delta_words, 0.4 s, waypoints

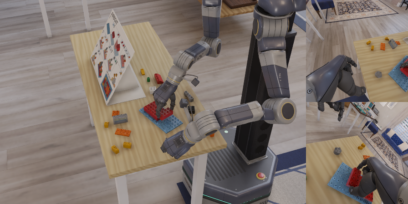R 30 1055 1149, 0 100 0, -78 0 -63, 39, tips 15 11 124, 15 84 125, 6 45 62, -10 43 56, -22 41 51. L 59 999 904, 7 82 56, 89 -31 35, 47, tips 15 -4 124, 15 -89 125, 6 -43 74, -10 -40 66, -21 -39 60. Base. Camera 1111, -1 66 75, 100 2 0

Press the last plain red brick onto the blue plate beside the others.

R down 21 tipright 1 close 16t501518498i501481498m500499501r500500500l501499501 L right 0 close 1t499500500i501501500m500500500r500500500l500500499 B500500500
